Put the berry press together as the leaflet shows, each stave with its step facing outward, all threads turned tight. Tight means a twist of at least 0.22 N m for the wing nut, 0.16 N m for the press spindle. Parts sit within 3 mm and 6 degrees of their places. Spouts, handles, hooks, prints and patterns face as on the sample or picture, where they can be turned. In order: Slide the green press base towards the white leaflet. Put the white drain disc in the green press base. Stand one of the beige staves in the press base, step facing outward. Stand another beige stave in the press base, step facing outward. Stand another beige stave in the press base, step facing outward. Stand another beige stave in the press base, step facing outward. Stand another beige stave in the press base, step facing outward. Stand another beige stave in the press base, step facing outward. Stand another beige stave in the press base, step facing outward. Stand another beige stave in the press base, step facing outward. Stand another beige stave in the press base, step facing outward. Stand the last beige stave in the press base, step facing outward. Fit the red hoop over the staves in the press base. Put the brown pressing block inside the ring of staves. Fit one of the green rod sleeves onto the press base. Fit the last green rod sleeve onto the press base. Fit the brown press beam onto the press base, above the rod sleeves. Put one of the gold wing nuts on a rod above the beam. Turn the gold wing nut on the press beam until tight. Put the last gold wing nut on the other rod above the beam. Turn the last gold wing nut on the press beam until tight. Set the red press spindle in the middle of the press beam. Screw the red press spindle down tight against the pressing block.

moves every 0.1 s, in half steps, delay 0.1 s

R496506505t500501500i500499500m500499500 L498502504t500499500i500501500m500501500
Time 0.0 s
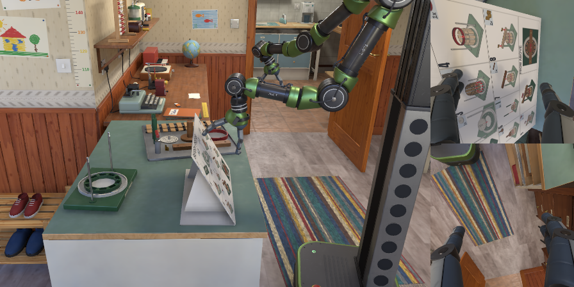C524 R580649800500600500402500518126t500425646i512574647m488574647e614573740 L507649602453588509586548484126t500575645i512426647m488426647e602595585

R492504506504502505500t500509500i500491500m500491500 L501500502t500491500i500509500m500509500
R483502508508506511500t500512500i500488500m500488500 L505498504t500488500i500512500m500512500
R467496512518516524500t500511500i500489500m500489500 L515494504t500489500i500511500m500511500
R448488521530526540500t500510499i500490499m500490499 L525488504t500489500i500511500m500511500
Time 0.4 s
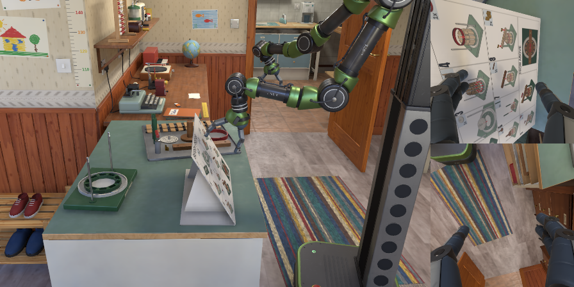C524 R579649800496600503402496520111t500435646i512563647m488563647e615574739 L508648602453588509586548484112t500565646i512436647m488436647e602595585

R436480528538536554500t500511500i500489500m500489500 L539482508498504507500t500489500i500511500m500511500
R431472534541544562500t500511500i500489500m500489500 L550478517499506516500t500489500i500511500m500511500
R432466539539550566500t500512500i500488500m500488500 L560476527498512527500t500489500i500511500m500511500
R434464545535554566500t500511500i500489500m500489500 L568476537498516534500t500489500i500511500m500511500
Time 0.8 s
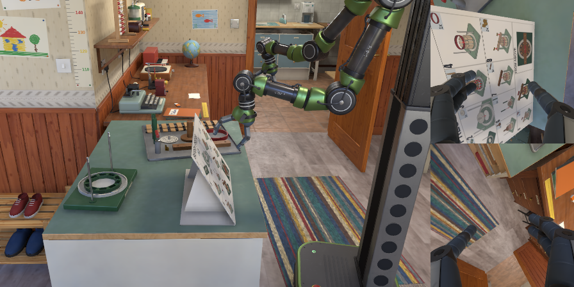C524 R569645805471592526414463535086t500448646i512551647m488551647e621582731 L514645603449585510583552482086t500552646i512449647m488449647e609597584

R436462548528558567500t500511500i500489500m500489500 L572474543499518538500t500489500i500511500m500511500
R437460550522560566500t500511500i500488500m500488500 L572474549502520539500t500489500i500511500m500511500
R440460550515562566500t500512500i500488500m500488500 L572474549502520536500t500489500i500512500m500512500
R441456552509564566500t500512500i500488500m500488500 L570476550502522533500t500488500i500512500m500512500
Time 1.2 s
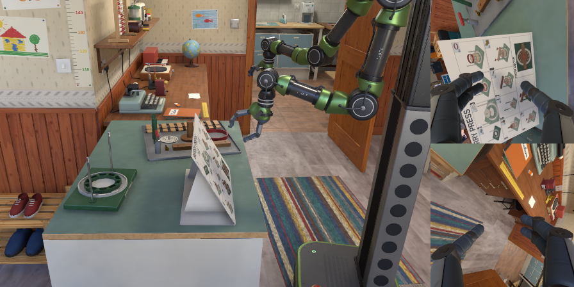C524 R557636814453568556454427551055t500463646i512535647m488535647e626588725 L527639611432571516566570473056t500537646i512464647m488464647e632601579

R444456555502566566500t500512500i500488500m500488500 L570476550501520532500t500488500i500512500m500512500
R443454558495566566500t500513500i500487500m500487500 L570476550502520529500t500495499i500504499m500504499
R446452561486566565500t500513500i500487500m500487500 L571476552501520524500t500486496i500511497m500511497
R448448561481564564500t500513500i500487500m500487500 L571476552500520520500t500496499i500503499m500503499
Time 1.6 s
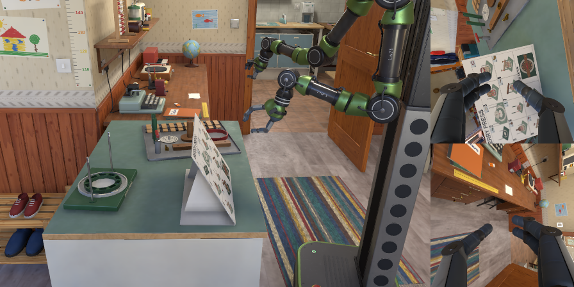C524 R548627823455552573504420560025t500479646i512521647m488521647e625587727 L539635619423559525550580467034t500526645i512474646m488474646e646600572

R451446564472562563500t500505499i500496499m500496499 L570476553498520514500t500488496i500509498m500509498
R454444565467560562500t500514494i500489496m500489496 L568476551496520511500t500503502i500500502m500500502
R456440568460556560500t500505498i500496498m500496498 L570476553493518508500t500496500i500503500m500503500
R460438570454554559500t500512495i500490497m500490497 L570478553491516504500t500506502i500497501m500497501
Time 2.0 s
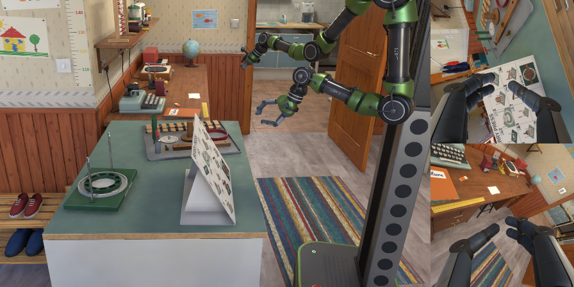C524 R541619832463550578546437562004t500490643i512511645m488511645e622583731 L549631626422554531541582461023t500520644i512479646m488479646e651599567

R470436573449550558500t500496503i500501502m500501502 L568478554488514501500t500504501
R481436574443546558500t500501500i500498500m500498500 L568478554487514500500
R500440570441540554500t500509496i500492497m500492497 L568480554484512499500
R524448562440536553500t500496502i500502501m500502501 L567484552484510499500
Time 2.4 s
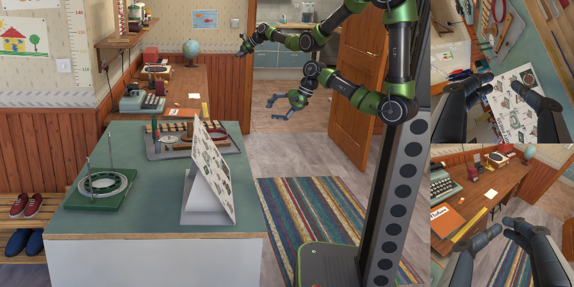C524 R537606844466562570581481555000t500494642i512506644m488506644e617571745 L562626636424555534536580452029t500524645i512477646m488477646e649599561

R536464545446528545500 L558490547486508498500
R539480528458520534500 L545494536489506498500
R528492514474512522500i500503501m500503501 L527498522492504499500
R516502508 L511502512
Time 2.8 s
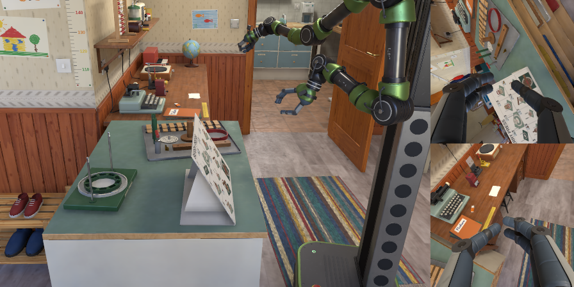C524 R543601849461572558589513544005t500488645i512510646m488510646e621567751 L571624642425558533535576445030t500524645i512477646m488477646e644599562

hold
hold
R496506505
hold
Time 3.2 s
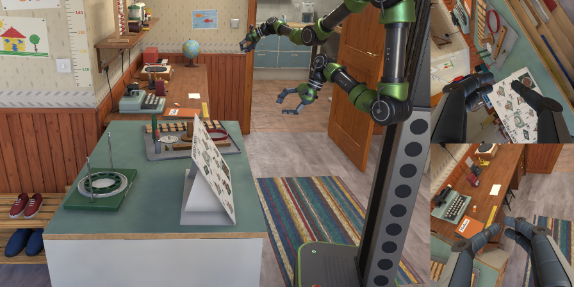C524 R544601849460572557589516543006t500488645i512511646m488511646e621567751 L571624642426558533535575444030t500524645i512477646m488477646e644599562

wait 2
R496508508 L498502504
R494510509 L498504507
R494510509
hold
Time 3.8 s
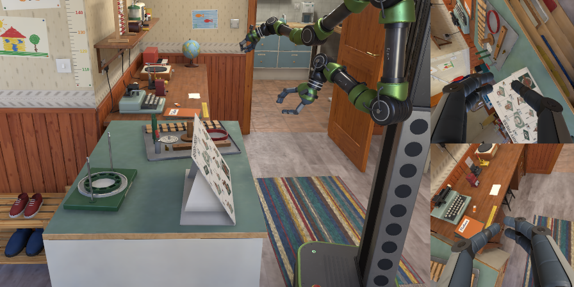C524 R544602849460572557589515543006t500488645i512511646m488511646e621567751 L571624643426558533535575444030t500524645i512477646m488477646e644600562

R496508508 L498504504
hold
hold
hold
